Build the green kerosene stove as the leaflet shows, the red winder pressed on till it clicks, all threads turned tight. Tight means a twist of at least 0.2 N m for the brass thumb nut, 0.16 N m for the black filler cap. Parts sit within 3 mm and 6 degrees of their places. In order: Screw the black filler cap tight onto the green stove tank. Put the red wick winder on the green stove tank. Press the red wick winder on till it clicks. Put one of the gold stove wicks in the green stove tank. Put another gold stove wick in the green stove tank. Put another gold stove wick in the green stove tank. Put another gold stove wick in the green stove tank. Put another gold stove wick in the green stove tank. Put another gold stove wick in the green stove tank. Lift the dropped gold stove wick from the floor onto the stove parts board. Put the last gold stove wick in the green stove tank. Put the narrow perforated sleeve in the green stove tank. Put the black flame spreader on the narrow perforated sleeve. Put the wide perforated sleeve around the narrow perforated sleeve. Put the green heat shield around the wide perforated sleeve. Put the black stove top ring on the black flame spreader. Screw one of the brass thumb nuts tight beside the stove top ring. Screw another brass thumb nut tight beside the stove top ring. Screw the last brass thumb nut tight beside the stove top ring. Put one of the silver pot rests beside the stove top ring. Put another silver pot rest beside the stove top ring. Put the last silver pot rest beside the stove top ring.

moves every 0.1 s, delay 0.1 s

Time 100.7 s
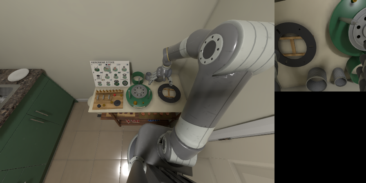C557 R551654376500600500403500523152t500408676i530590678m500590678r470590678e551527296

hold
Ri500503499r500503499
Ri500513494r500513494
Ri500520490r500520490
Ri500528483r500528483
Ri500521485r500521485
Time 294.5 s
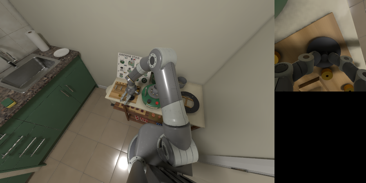C557 R486714376497600497428496430012t500489675i530623658m500524678r470623658e528565336

R500461500i500492506m500482493r500492506
R500446500t500513494i500492506m500481493r500492506
R500438500i500492506r500492505
R501436499i500492505r500492505
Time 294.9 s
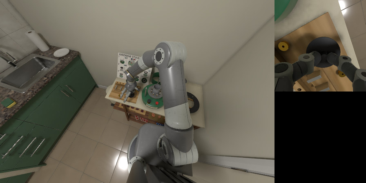C557 R486695377497600498428496430010t500489675i530614665m500523677r470613666e532555330

R504436500i500492505r500492505
R508437500i500492505r500493504
R521443501i500492505r500493504
R535451501i500492504r500493504
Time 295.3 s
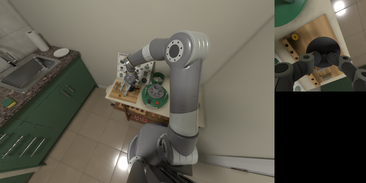C557 R489667376497600498428496430010t500490675i530604672m500523677r470604671e538541316

R548465501
R558478500i500495502r500494503
R562487501499499500500
R563491501
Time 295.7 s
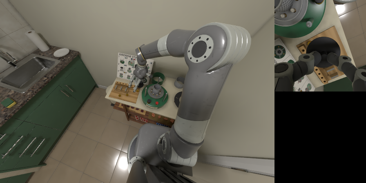C557 R514653377497600498429496430010t500489675i530596675m500523677r470596675e550531302

R563493501
R562495500
R554503500e512499495
R542515500
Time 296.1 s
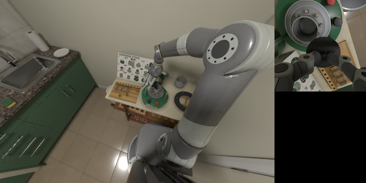C557 R538651377496600497429495430010t500489675i530596676m500523677r470595676e556529298

R525524501
R512526500
R504518500
R500507500
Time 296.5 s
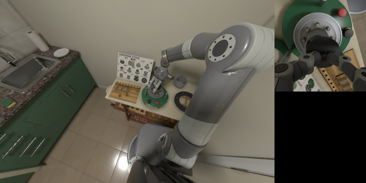C557 R547661376496600496429495430010t500489675i530596676m500523677r470595676e560531301

hold
hold
R503502502
R505505505501500499500
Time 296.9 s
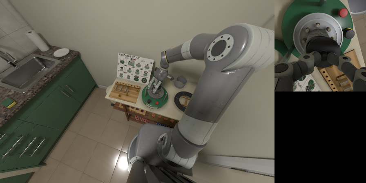C557 R548662377497600497429496430010t500490675i530596676m500523677r470595676e561532302

R504507504
R501508501
R500505500
hold
